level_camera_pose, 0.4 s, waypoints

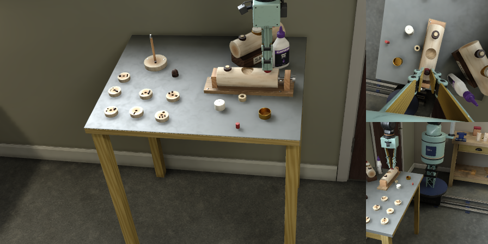R 164 994 1422, 0 100 0, 13 0 99, 20. Camera 1109, -8 65 76, 99 12 0
R541749606500600500513500599020

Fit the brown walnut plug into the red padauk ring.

R541744605500600500511500599020
